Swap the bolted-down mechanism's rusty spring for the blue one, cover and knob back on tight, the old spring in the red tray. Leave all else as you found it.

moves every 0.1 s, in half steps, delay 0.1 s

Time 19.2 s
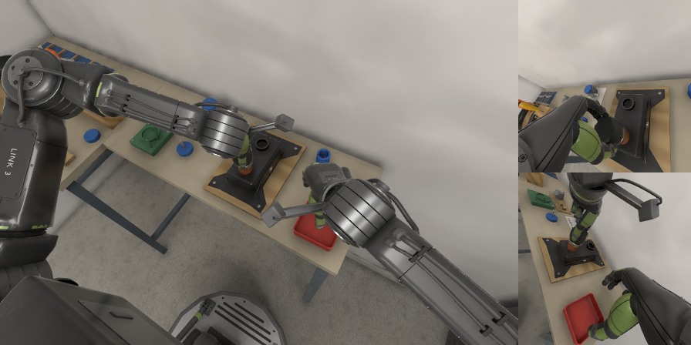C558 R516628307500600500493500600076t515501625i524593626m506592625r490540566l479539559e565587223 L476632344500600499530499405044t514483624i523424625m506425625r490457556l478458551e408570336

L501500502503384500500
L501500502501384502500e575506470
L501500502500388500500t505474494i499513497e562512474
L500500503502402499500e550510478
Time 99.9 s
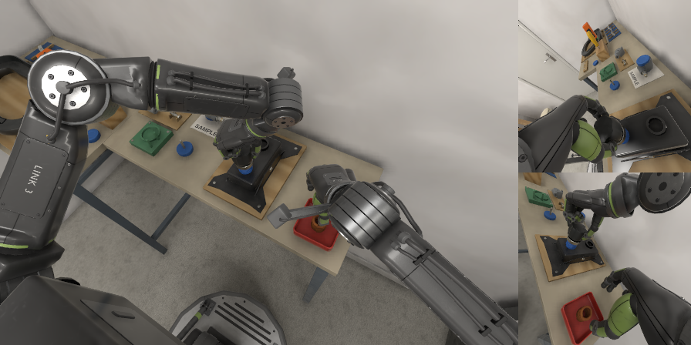C558 R518630308500600501493499600062t515508624i524585626m507585625r490540566l479539559e566591223 L477632344500600500592500460043t515481624i523422625m506423625r490460563l479461557e431561322

L496498501500614500500t503464488i499521495m500520494l500500498e425490530
L497498500500614500500t503466489i499519496m500518495r500500497l500500498e411512544
L498498501499614498500t503469491i498517497m499516496l500500498
L498498501499614498500t503472492i498514497m499514496r500499497l500499498
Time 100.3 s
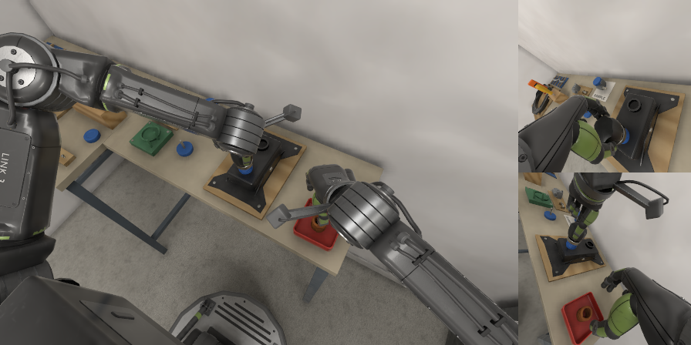C558 R518630308500600501493499600062t515508624i524585626m507585625r490540566l479539559e566591223 L476632344500600500531500405043t515482624i525424625m507424625r490460560l479461554e415559328

L499498498502614499500t503474494i498512498m499513497r500499497l500499498e396518526
L499498498500614500500t502477495i499511498m500511497
L499498498500612500500t502478495r500499498l500499498e399540521
L499498498499602498500t502479496m500510498
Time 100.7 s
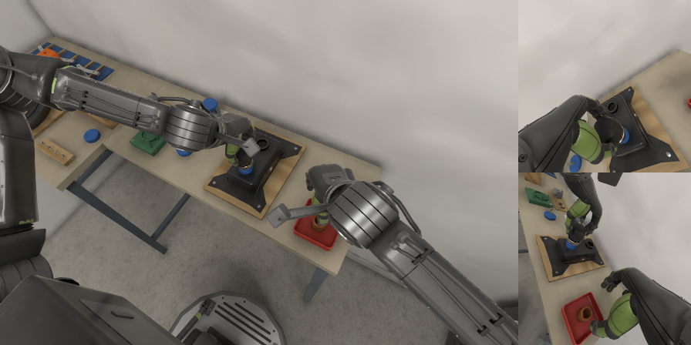C558 R518630308500600501493499600062t515508624i524585626m507585625r490540566l479539559e566591223 L476632344499600500449500414044t515483624i524423625m506424625r490459557l479460552e393563334

L499498498499590498500i499510499r499499499l500499499
L499498498499584498500t502475494i498512498m500512497r499498499
L499498498502580499500t502473494i498513498l500499500
L500498497502580499500m500513496e488566520
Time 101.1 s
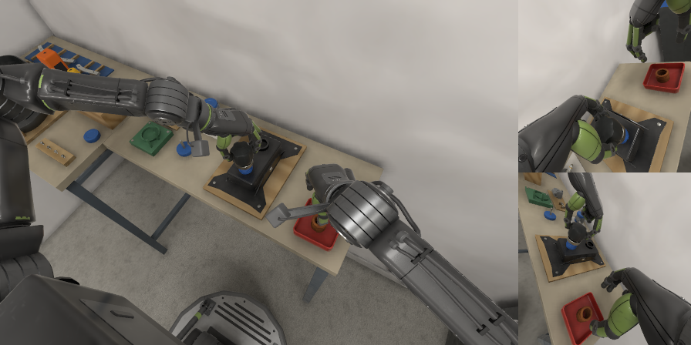C558 R517630308500600501493499600062t515508624i524585626m507585625r490540566l479539559e566591223 L476632345500600500404500471044t516483624i524423625m506424625r490457556l478458551e377575338

L500498497500582500500t501473493i499514497e505592527
L499498498500588500500e525594526
L499498498500596500500
L499498498502604499500
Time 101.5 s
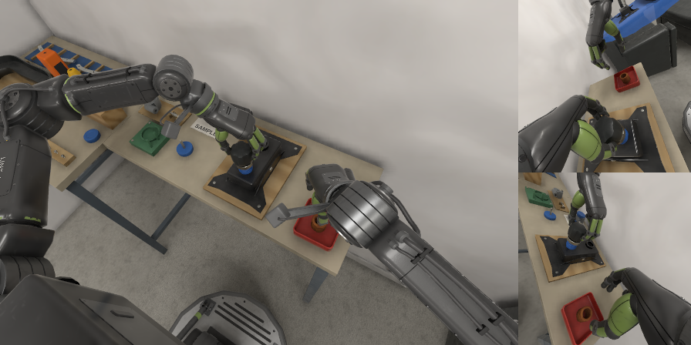C558 R517630308500600500493500600062t515508624i524585626m507585625r490540566l479539559e566591223 L476632345499600500403500526043t515482624i524423625m506424625r490457556l478458551e379590342

L499498498502608499500
L499498498502598499500e588510504
L499498498500582500500t501473493
L497498497500558500500
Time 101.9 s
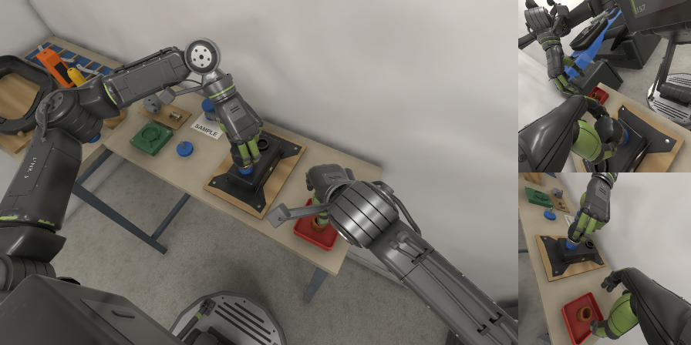C558 R518630308500600501493499600062t515508624i524585626m507585625r490540566l479539559e566591223 L476632345500600500446500584043t515482624i524423625m506424625r490457556l478458551e395596344

L497498497500538500500
L497498497500520500500
hold
hold
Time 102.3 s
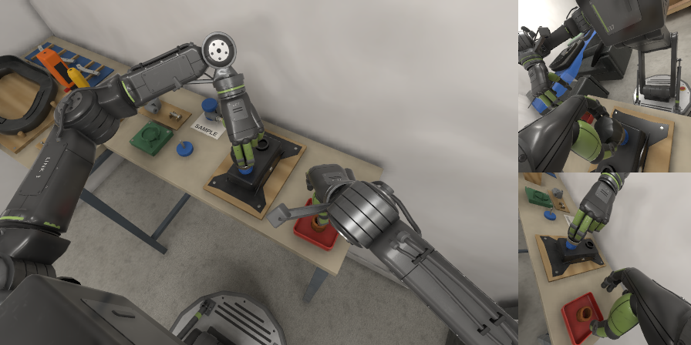C558 R518630308500600501493499600062t515508624i524585626m507585625r490540566l479539559e566591223 L476632345500600500468500595043t515482624i524424625m506424625r490457556l478458551e404597343

L499494498t501479496i499510499m500510498
L499492498t500493499i500503499m500503499
L499492498502498499500t500501500i500499500m500499500
L497494497502492499500t500503500i500497500m500497500
L497494500500472500500t500505500i500495500m500495500
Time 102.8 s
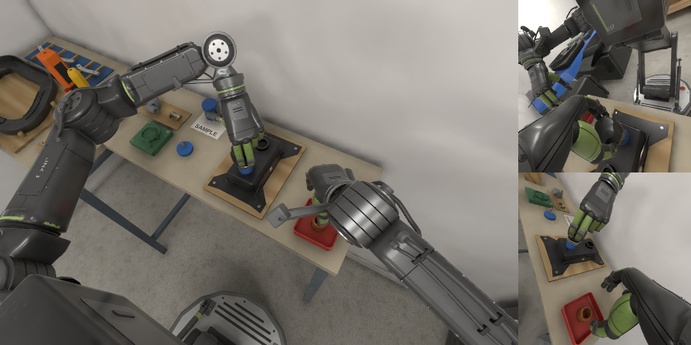C558 R518630308500600501493499600062t515508624i524585626m507585625r490540566l479539559e566591223 L476632345500600500467500594047t515484624i524422625m506423626r490457556l478458551e404596343

L497496500500448500500t500509500i500491500m500491500r500502504l501502503e454496505
L497500500500420500500i500495500m500494500r500501504l500501503
L496500498500398500500t500504500r500502507l500501504e408484497
L496498498500394500500t501500500r500500504l500501502
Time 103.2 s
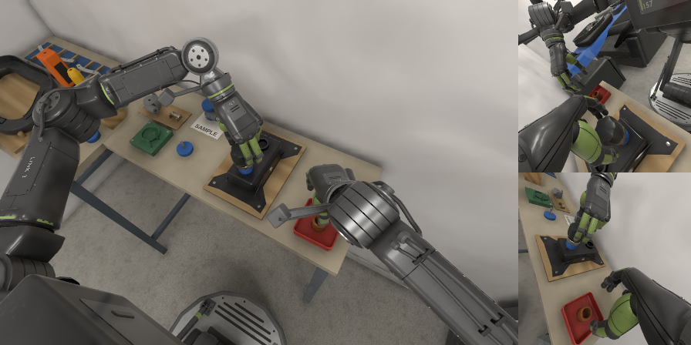C558 R518630308500600501493499600062t515508624i524585626m507585625r490540566l479539559e566591223 L476631345499600500428499569063t514493624i524415625m506415626r490458559l478459553e394596344

L497496497500400500500r500500504l501502504e430460486
L500498497499406498500t500499500r500500502
L500498497500412497500t500499500r500500502l501501503
L500498497500416500500r500500502
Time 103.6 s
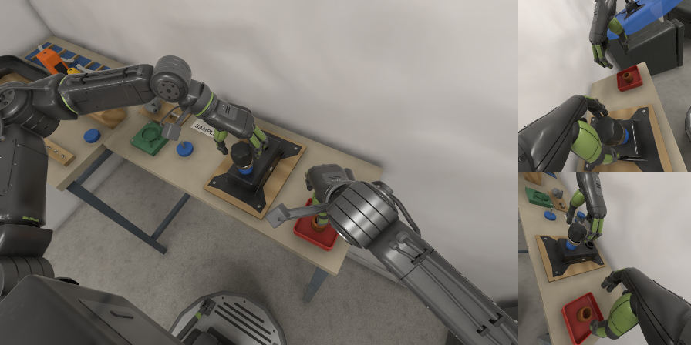C558 R517630308500600501493499600062t515508624i524585626m507585625r490540566l479539559e566591223 L476631345500600500400500503062t515492624i524415625m506415626r490459564l478461557e379588341

L500498497500416500500r500500501l500500502e507454489
L500498497500414500500r500501501e522446489
L499498498500410500500
L500496500500404500500e562452492
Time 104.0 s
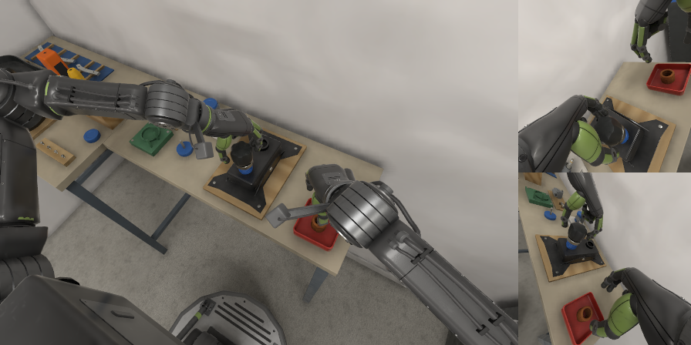C558 R517630308500600500493500600062t515508624i524585626m507585625r490540566l479539559e566591223 L476631344500600500417500444061t515491624i524415625m506415626r490459566l478461559e379579339

L502498499500398500500
L502498499500390500500
L500498500500384500500e612468483
L499498498500382503500
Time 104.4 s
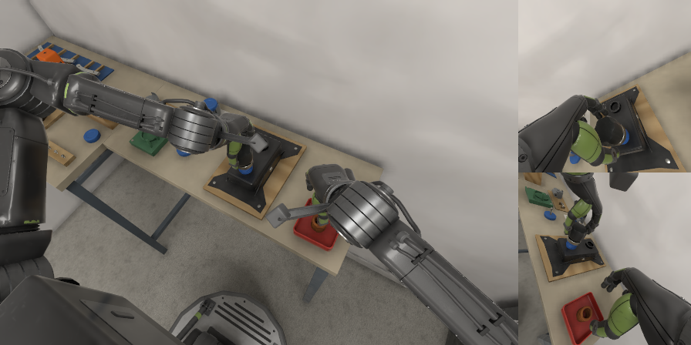C558 R518630308500600501493499600062t515508624i524585626m507585625r490540566l479539559e566591223 L476631345501600500490500400061t515491624i524415625m506415626r490460566l478461560e400568336

L497498497500382503500e608488473
L499500496498382501500e599486465
L499498498500382500500
L499498498500382500500e579502469
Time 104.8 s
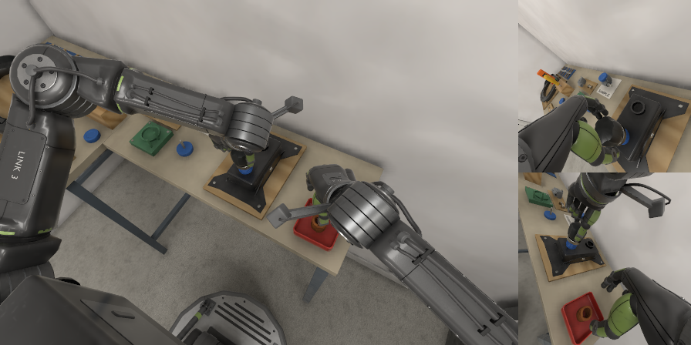C558 R518630308500600501493499600062t515508624i524585626m507585625r490540566l479539559e566591223 L477631345500600500563500422061t515491624i524415625m506415626r490460566l478461560e416566331

L497502497500386500500e569504467
L499496498500400500500e553506473
L497496497500418500500
L496498498500440500500e527502485
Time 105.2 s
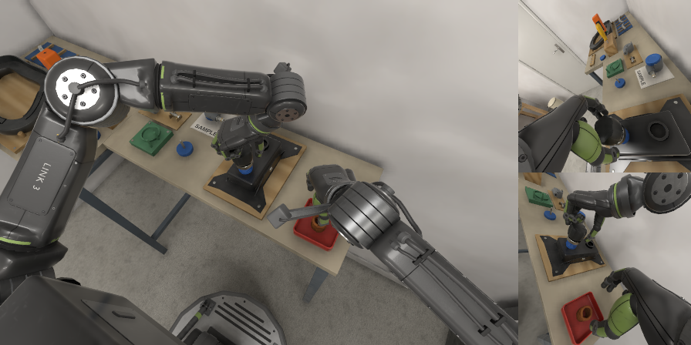C558 R518630308500600501493499600062t515508624i524585626m507585625r490540566l479539559e566591223 L477631344500600500599500490061t515491624i524415625m506415626r490460566l478461560e431567325

L497500500500460500500e526484472
L498496501502480499500
Le509496492
hold
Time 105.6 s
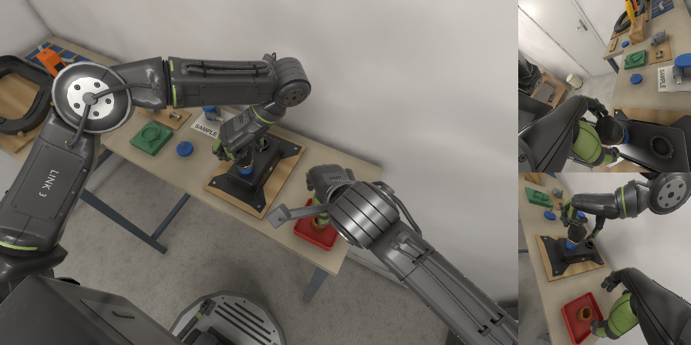C558 R518630308500600501493499600062t515508624i524585626m507585625r490540566l479539559e566591223 L477631344500600501599500515061t515491624i524415625m506415626r490460566l478461560e435565321

hold
L496502498t500495500i500505500m501505500
L496504498t500488500i500512500m501512500
L496502498500508500500m500512500
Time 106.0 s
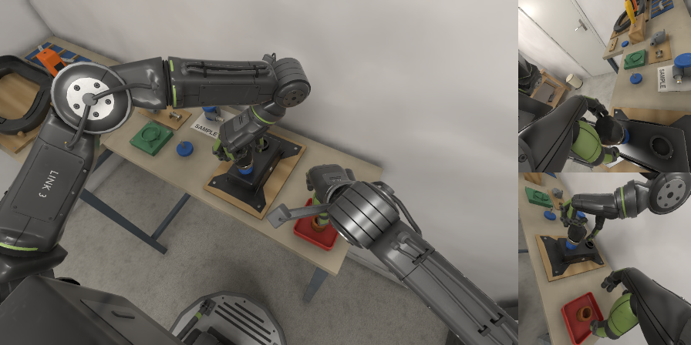C558 R518630308500600501493499600062t515508624i524585626m507585625r490540566l479539559e566591223 L477632344500600501599500515052t515487625i524420625m507420626r490460566l478461560e435565321

L497498500500518500500t500496500i499502500m500502499e495502504
L499498498500538500500t501486498i499505499m500505498r500500498l501499498
L499500498500562500500t502472492i498512497m500512495r500500497
L497498500500586500500t502465489i499517496m499517495l501499497
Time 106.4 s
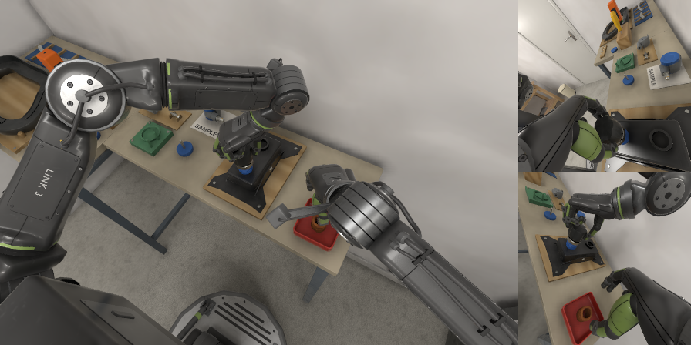C558 R518630308500600501493499600062t515508624i524585626m507585625r490540566l479539559e566591223 L477632344500600500600500494045t516482625i524422625m506422625r490460565l479461559e434564322

L497498500499602498500i499517497r500500497l501500497
L496498501499610498500t502464488i498521496m500520494r500500497e438478519
L496498501500614500500l500500498e424492534
L496498501500614500500t501466489i498519496m500519495r500500497l500500498e413510543
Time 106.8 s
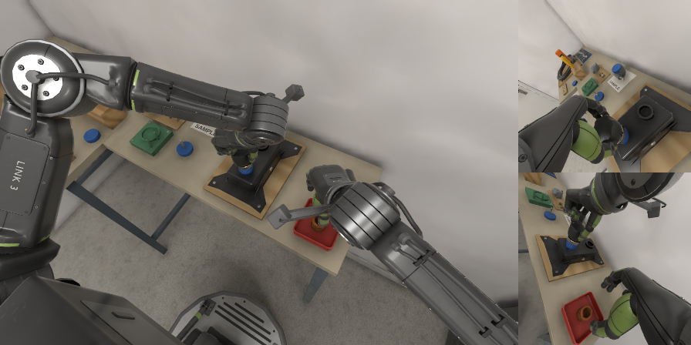C558 R518630308500600501493499600062t515508624i524585626m507585625r490540566l479539559e566591223 L477632344500600500568500426043t516481624i524424625m506423625r490460561l479460555e425558323

L497498500500614500500t501469491i499517497m500516496l500500498
L497498500500612500500t500472492i499514497m500514496r500499497l500499498
L497498500500612500500t500475494i499512498m500512497l500499498e394518527
L497498500499614498500t500477495i499511498m500511497r500499498l500499498
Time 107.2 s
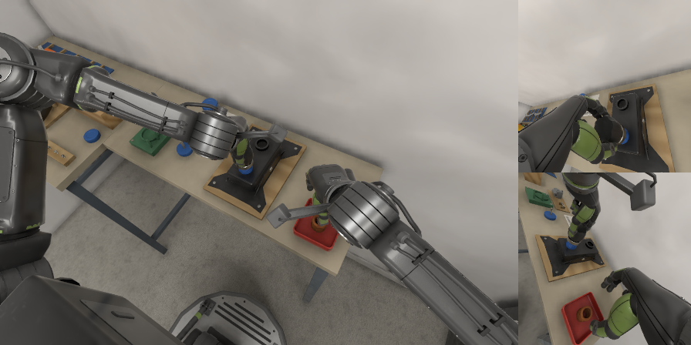C558 R518630308500600501493499600062t515508624i524585626m507585625r490540566l479539559e566591223 L476632344500600500479500402043t515482624i524424625m506423625r490459558l478460553e399561332

L497498500499612498500t500479495i499510498r500499498e399540521
L497498500500600500500t500480496m500510498l500499499
L497498500500586500500i499509499r500499499
L497498500499582498500t501476494i498511498m500512497r500498499
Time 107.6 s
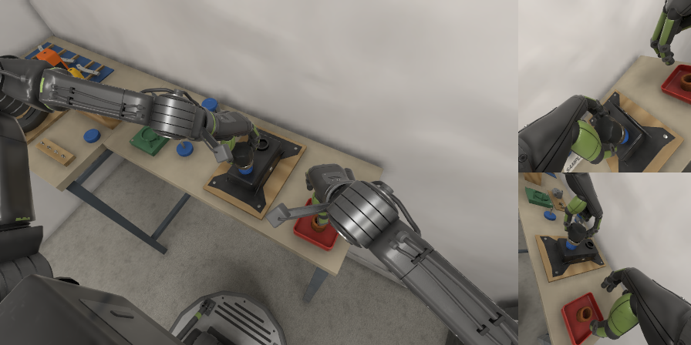C558 R517630308500600501493499600062t515508624i524585626m507585625r490540566l479539559e566591223 L476632344500600501422500437044t515483624i524424625m506423625r490458556l478459551e384568335

L498498501499580498500t501473494i498513498m500513497
L500498500499578498500t501473493m500513496e488566520
L500496500500580500500t501472492i499514497m499514496e505590527
L500496500498586501500t501472493e525608529
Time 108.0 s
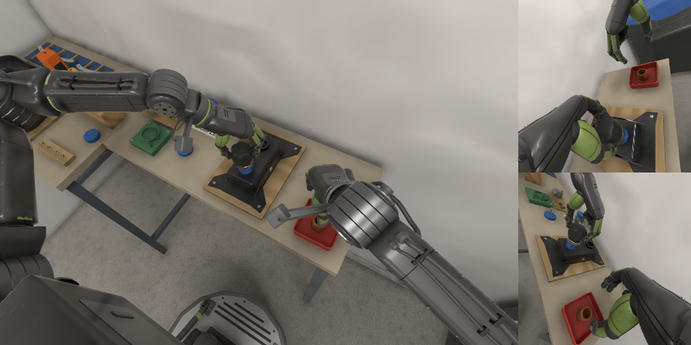C558 R517630308500600501493499600062t515508624i524585626m507585625r490540566l479539559e566591223 L476632344500600501400500492044t515483624i524424625m507424625r490457556l478458551e377579339

L500498500498594501500i498513497m500513496e549596524
L500498500498602501500t500473494
L500498500500608500500
L499498498499600498500t499475494i499513498m499512497
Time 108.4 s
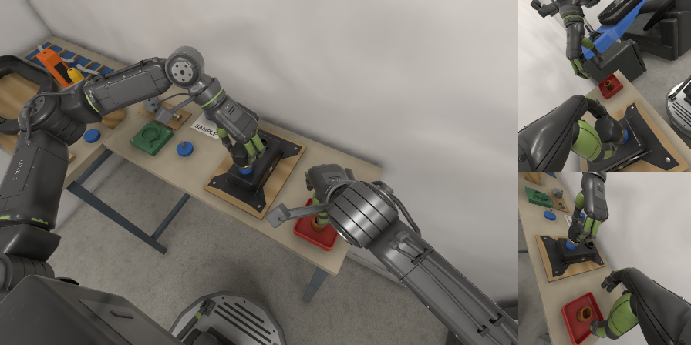C558 R517630308500600501493499600062t515508624i524585626m507585625r490540566l479539559e566591223 L476632345500600501419499559043t516482624i524424625m507423625r490457556l478458551e386597344

L499498498498584501500e582494498
L499498498500562503500
L499496498500542503500
L499496498498522501500
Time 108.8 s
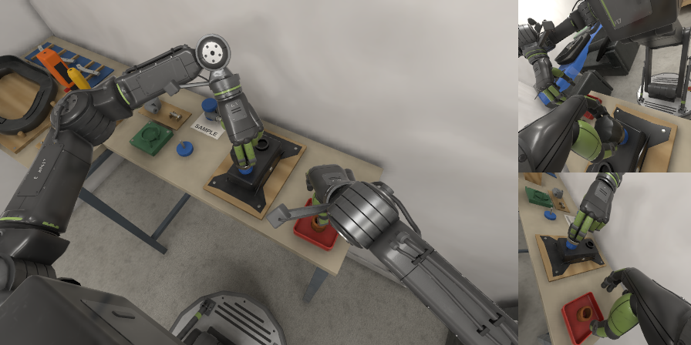C558 R518630308500600501493499600062t515508624i524585626m507585625r490540566l479539559e566592223 L476632345501600501462500593043t516482624i525424625m506423625r490457556l478458551e401598344

hold
hold
L500494497t499480495i498511498m500511497
Lt499492499i499504499m500504499
L499492498501498502500t500501500i500499500m500499500
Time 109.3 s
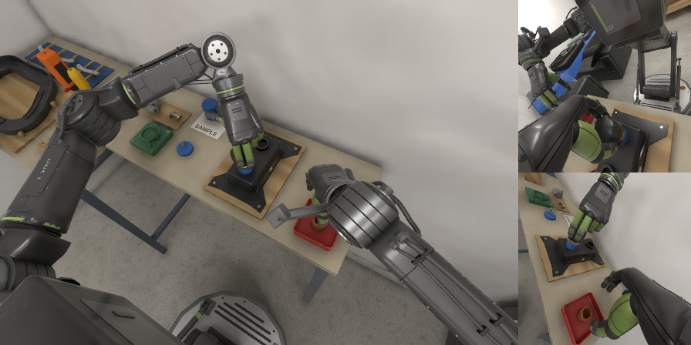C558 R517630308500600501493499600062t515508624i524585626m507585625r490540566l479539559e566591223 L476632345501600500468500595044t516482624i524423625m506423626r490457556l478458551e404598343

L499492498501492502500t500503500i500497500m500497500
L500494497498472501500t500505500i500496500m500496500
L500496497498448501500t500510500i500492500m500492500r500501502l500500502e453492503
L497498497501420502500t500508500i500493500m500495500r500502506l500501503
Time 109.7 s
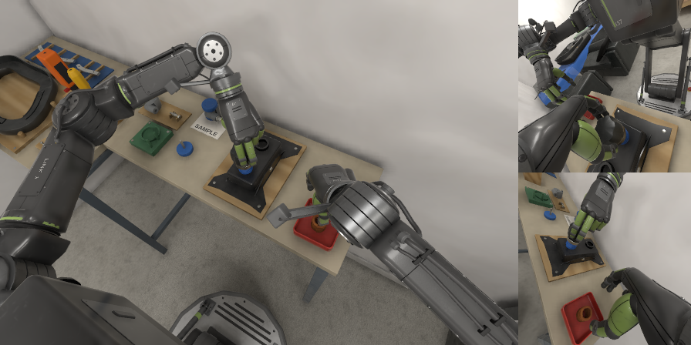C558 R518630308500600501493499600062t515508624i524585626m507585625r490540566l479539559e566591223 L476632345500600500449500586054t516487624i524418625m506418626r490457556l478458551e399597344

L496496498500398500500t499504500i499497500r500502504l501503504
L497498497499394498500r500502507l501502505
L497498497500398500500l500500503e431462488
L499498496500406500500r500501505l500500503
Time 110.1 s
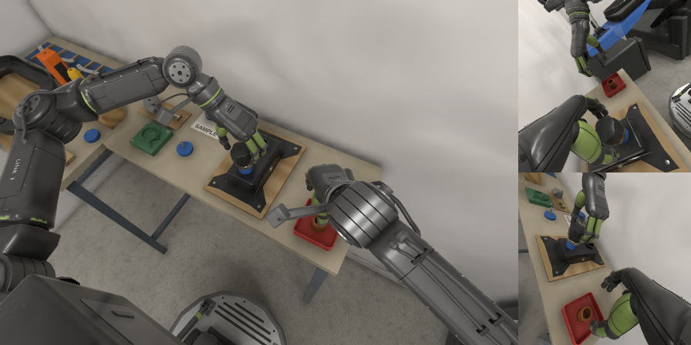C558 R517630308500600501493499600062t515508624i524585626m507585625r490540566l479539559e566591223 L476632345500600501407499536062t515492624i524415625m506415626r490460562l479461556e384596343

L500496497499412498500
L500498497499412498500l501501502
L500498497500414500500e506456492
L500498497500414500500e525448492
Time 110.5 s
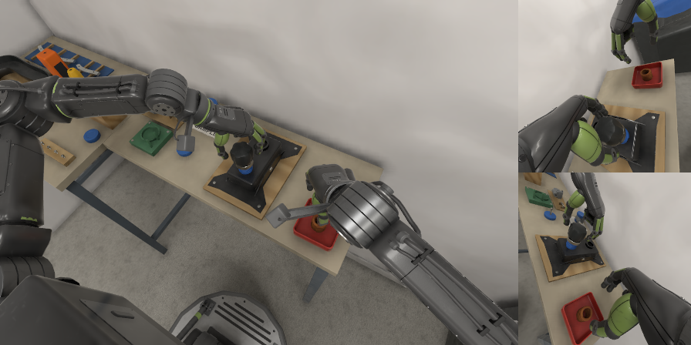C558 R517630308500600501493499600062t515508624i524585626m507585625r490540566l479539559e566591223 L476632345500600500404500471062t515492624i523415625m506415626r490460566l479461559e377587341

L500498497500410500500l500500501
L502498499500402500500
L502498499500396500500e584460494
L500498500500390500500
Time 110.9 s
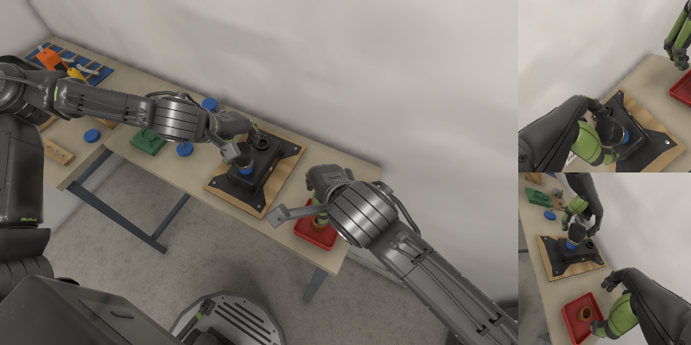C558 R517630308500600500493500600062t515508624i524585626m507585625r490540566l479539559e566591223 L476631345500600500444500417062t515492624i523415625m506415626r490460566l479461560e385577340

L499498498501384502500e610470484
L500498497500382503500
L500498497500384503500e608470466
L497500497498382501500e600462454
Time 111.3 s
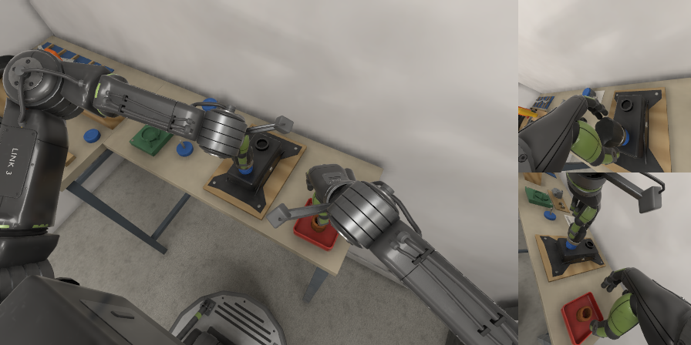C558 R518630308500600501493499600062t515508624i524585626m507585625r490540566l479539559e566591223 L477631345500600500526500403062t515492624i523415625m506415626r490460566l479461560e407571337

L497496497500382500500e585478458
L497498497500384500500e576498466
L499500498500386500500e568504468
L497498500500400500500
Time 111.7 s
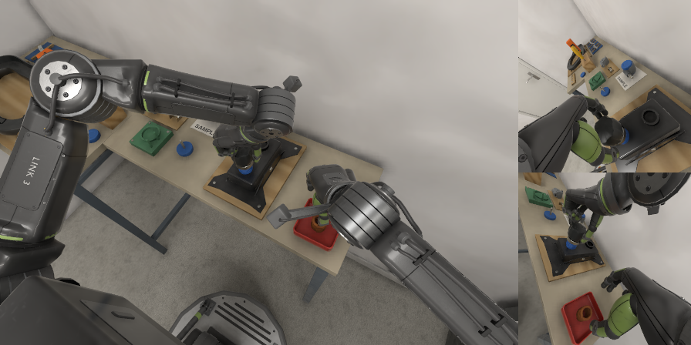C558 R518630308500600501493499600062t515508624i524585626m507585625r490540566l479539559e566591223 L477631344500600500594500467062t515492624i523415625m506415626r490460566l479461560e429566326

L499496498500418500500e533518490
L496500498500442500500e530496480
L496498498500464500500e526480469
L497496500502482499500
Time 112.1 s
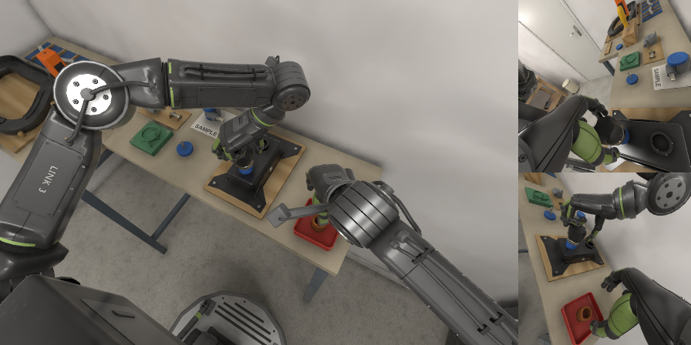C558 R518630308500600501493499600062t515508624i524585626m507585625r490540566l479539559e566591223 L477631344500600500599500513062t515492624i523415625m506415626r490460566l479461560e435566322

hold
hold
hold
L497500500t500488500i500512500m500512500
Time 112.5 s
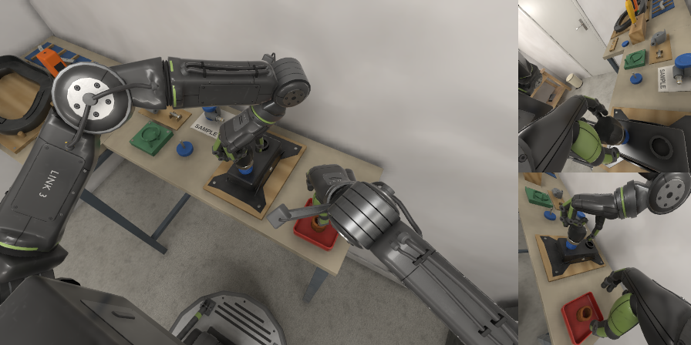C558 R518630308500600501493499600062t515508624i524585626m507585625r490540566l479539559e566591223 L477631344500600501599500516062t515492624i523415625m506415626r490460566l479461560e435565322

L497502497500502500500
L497502497500508500500t500489500i500511500m500511500
L499500498500518500500t500495499i500502499m500502498r500500499l500500499
L499500498499538498500t501480496i499508499m500508497r500500498l500500498e490494503
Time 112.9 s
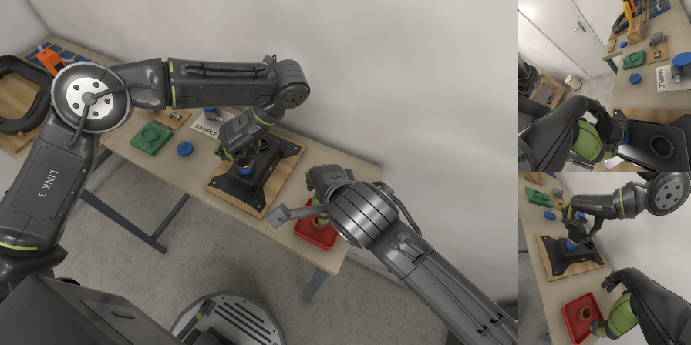C558 R518630308500600501493499600062t515508624i524585626m507585625r490540566l479539559e566591223 L476632344500600501600500509046t515484625i524423626m506423626r490460566l479461560e435565321

L499500498499562498500t502467490i498515496m500515494r500500497l501500497
L497500500500586500500t502466489i498518496m500517494r500500497
L496498501500604500500t503464488i498522495m500521494r500500497l501499497
L496500501500612500500r500500497e441474517
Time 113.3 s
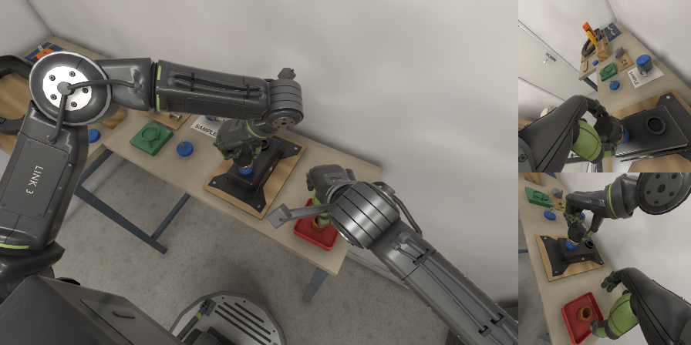C558 R518630308500600501493499600062t515508624i524585626m507585625r490540566l479539559e566591223 L477632344500600500587500451043t515481624i523423625m506423625r491460562l479461556e428559322

L496500501500612500500r500500497l500500498e425490530
L498500501500612500500t503466490i498519497m499518495r500500497l500500498e415508542
L498500501500612500500t502469491i499516497m499516495l500500498
L498500501499614498500t502472493i499514498m500514497r500499497l500499498
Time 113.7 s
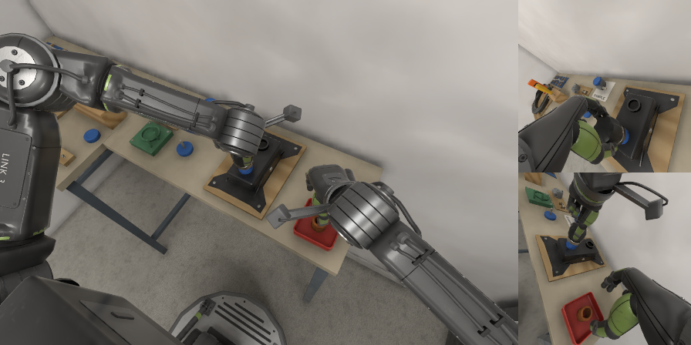C558 R518630308500600501493499600062t515508624i524585626m507585625r490540566l479539559e566591223 L476632344500600500531500405043t515482624i523424625m506424625r491460559l479460554e415559328

L497500500499614498500t501475494i499512498m500512497l500499498e393520526
L497500500500614500500t501478495i499511498m500511497
L497500500500612500500t501479495i499510498m500510497r499499499l500499499e399540521
L497500500500600500500t501480496m500509498l500499499
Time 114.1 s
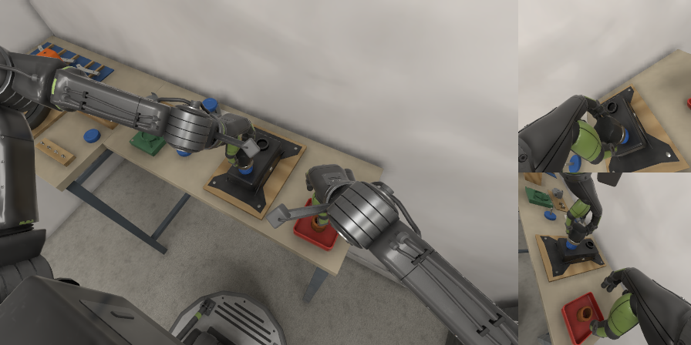C558 R518630308500600501493499600062t515508624i524585626m507585625r490540566l479539559e566591223 L476632344500600500441500419044t515483624i524424625m506424625r491459557l479459552e388565335

L499500498499588498500t501478495m500510497r499498499
L500500500499582498500t501473494i499513498m500512497
L500498500499580498500t501471493i499514498m500513497
L500498500500576500500t502470492i499514497m500513496e487562519
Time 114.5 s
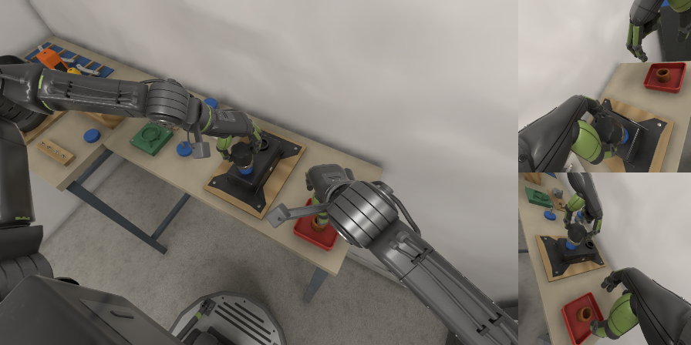C558 R517630308500600501493499600062t515508624i524585626m507585625r490540566l479539559e566591223 L476632345500600500405500469044t515483624i524424625m506424625r490458556l478458551e378575338

L500498500500578500500e501586526
L500498500500586500500t501471493e522604529
L500498500500594500500t501472493m500512497e548598525
L499498498500602500500
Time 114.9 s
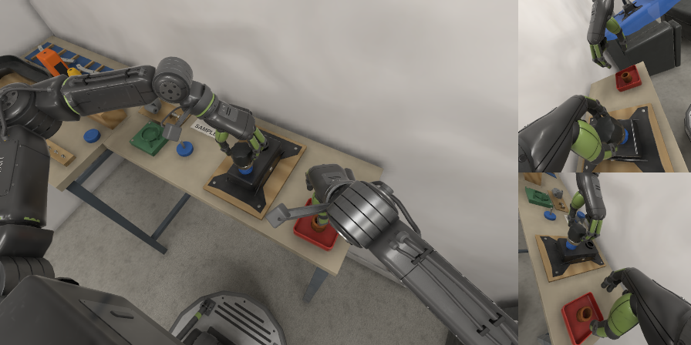C558 R517630308500600501493499600062t515508624i524585626m507585625r490540566l479539559e566591223 L476632345500600500405500531044t516483624i524424625m506425625r490458556l478458551e382594343

L499500498500608500500
L499500498500602500500
L499498498500586500500t500474494i498513498e587498500
L499498498500564500500
